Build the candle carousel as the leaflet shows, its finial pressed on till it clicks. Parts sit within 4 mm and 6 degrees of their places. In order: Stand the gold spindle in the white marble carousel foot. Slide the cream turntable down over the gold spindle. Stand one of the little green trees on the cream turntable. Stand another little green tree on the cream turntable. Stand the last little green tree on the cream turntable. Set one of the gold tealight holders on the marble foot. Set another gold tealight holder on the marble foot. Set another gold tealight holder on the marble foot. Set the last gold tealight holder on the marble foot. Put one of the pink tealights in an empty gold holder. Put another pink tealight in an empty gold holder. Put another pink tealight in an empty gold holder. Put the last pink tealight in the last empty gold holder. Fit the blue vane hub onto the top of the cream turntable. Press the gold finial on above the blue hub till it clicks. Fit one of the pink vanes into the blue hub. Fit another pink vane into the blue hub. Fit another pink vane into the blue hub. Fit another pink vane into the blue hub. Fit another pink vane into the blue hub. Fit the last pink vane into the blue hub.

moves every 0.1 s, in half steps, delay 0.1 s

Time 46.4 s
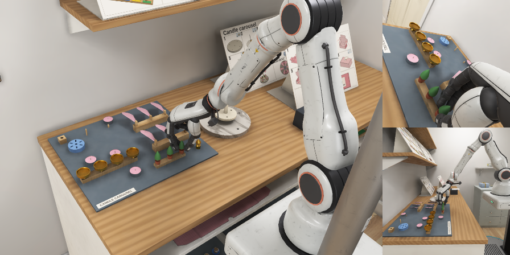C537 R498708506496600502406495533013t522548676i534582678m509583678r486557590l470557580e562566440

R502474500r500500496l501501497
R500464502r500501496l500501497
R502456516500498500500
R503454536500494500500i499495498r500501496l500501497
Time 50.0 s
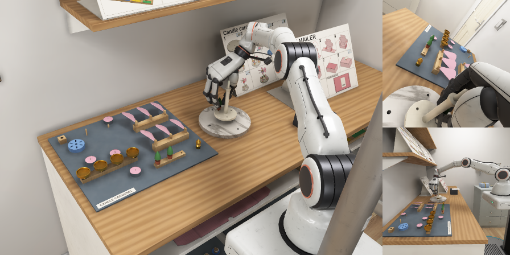C537 R534699563495600498410495457012t522549676i534581678m509583678r486560580l469560572e574613483

hold
hold
R500498498
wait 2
R500502496
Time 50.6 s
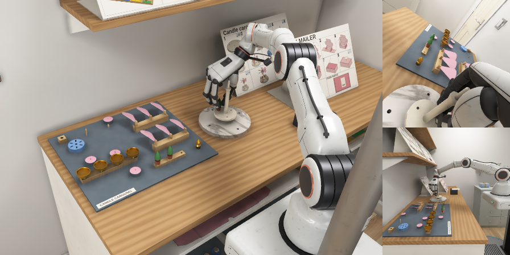C537 R534700563495600498410495457012t522549676i534581678m509583678r486560580l469560572e574613483

R502506496
hold
hold
R500498498
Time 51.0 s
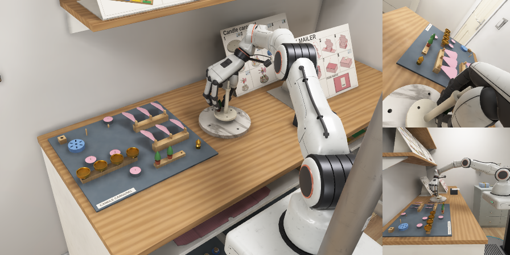C537 R534700563495600498410495457012t522549676i534581678m509583678r486560580l469560572e574613483

hold
Rt500507498i499496499m500497499r500501499
Rt500502500i500499500m500499500
R500496498t500499500i500501500m500501500r500499500
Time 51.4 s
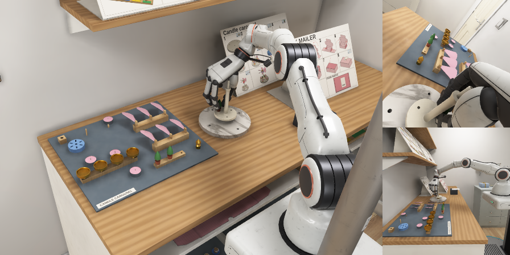C537 R534700563495600498410495457012t522548676i534582678m509583678r486560580l469560572e574613483

Rt500499500i500501500m500501500r500499500
Rt500498500i500502500m500502500
R500496498t500498500i500503500m500503500
R500492498t500494500i500508500m500507500r500500502l500499502
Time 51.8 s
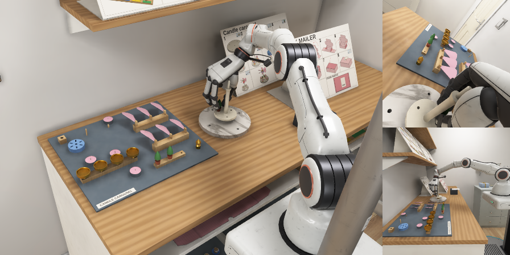C537 R534700563495600498410495457016t521546677i534583678m509584678r486560580l469559572e574613483

R500480496i500508500m500507500r500499502
R500466496r500498508l501497507
R500454498t500499500l501499504
R494450499l501498507
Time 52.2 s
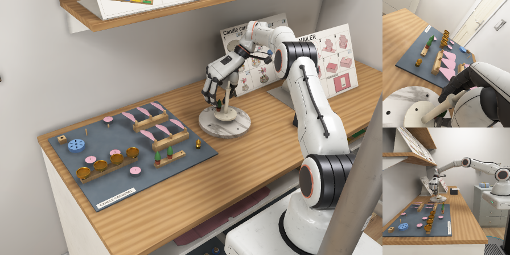C537 R534695563495600498410495457030t521541677i534592678m509592678r486558585l469557577e574611482

R476456502498504500500r500500503l501499506
R456474504498512500500r500500503l501498504
R436498500498522498500r500500503l500500502
R421510492498532498500r500500503l500500501
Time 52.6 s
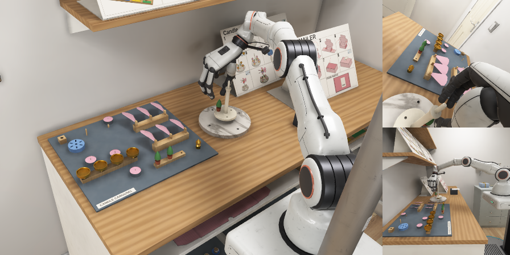C537 R527688564495600497407495463030t521541677i534592678m509592678r486557590l470555583e571609481

R415518474498540500500r500500503
R418518458500542500500
R426516439500540500500
R439510426500536502500
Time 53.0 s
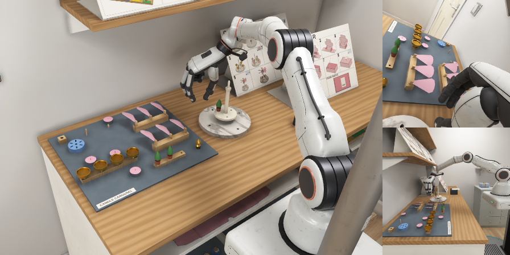C537 R511692560496600495401496488030t521541677i534592678m509592678r486557593l469555584e566599475

R449506412500536502500
R460500403500536502500
R467498393498534500500
R475496388498530500500
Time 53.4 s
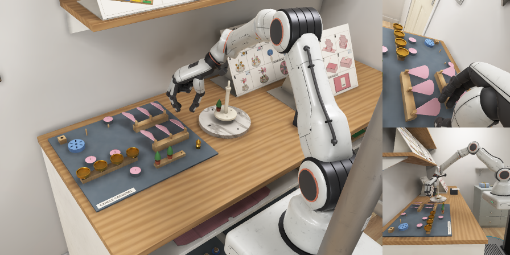C537 R499693542494600495401495515030t521541677i534592678m509592678r486557594l469555584e563580460

R479496384498528502500
R483496383498526500500
R483500391498522500500
R483506403498516500500
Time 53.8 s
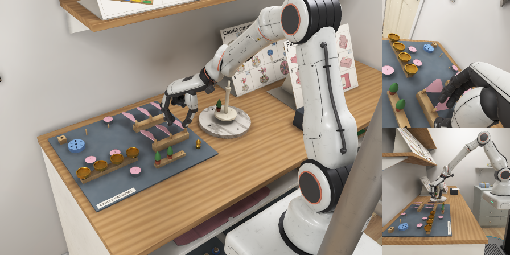C537 R493693516493600495408495539030t521541677i534592678m509592678r486557594l470555584e564564436

R482512419498510500500
R482516441498504500500
R486516461
R494508480498500500500
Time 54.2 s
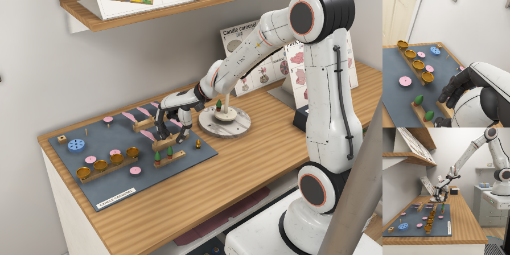C537 R489695501492600495411495545030t521541677i534592678m509592678r486557594l470555584e564561430

hold
R502498500
hold
hold
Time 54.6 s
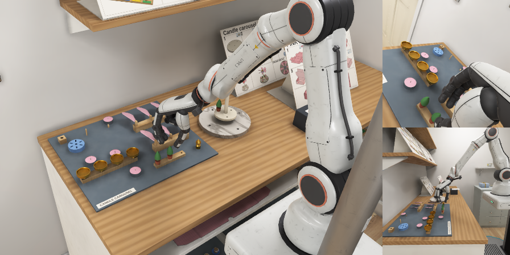C537 R488697498492600495411495546030t521541677i534592678m509592678r486557594l470555584e563561430

hold
hold
R502498502
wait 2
R502516498
